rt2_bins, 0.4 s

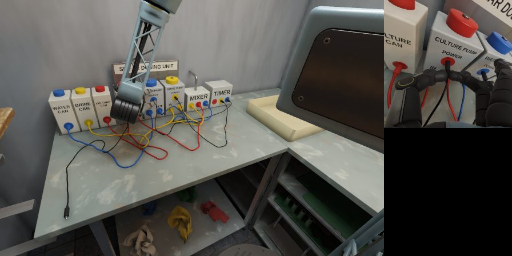R 862 72 913, 80 -41 -43, -27 -90 35, 0, tips 0 -13 158, 30 109 169, 0 10 160, -30 109 169. Camera 119 391 1332, 59 -58 -56, -67 -74 7

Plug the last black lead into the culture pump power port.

0 125 129 127 128 128 128 255 128 125 128 128 131 127 128 132 130 128 131 127
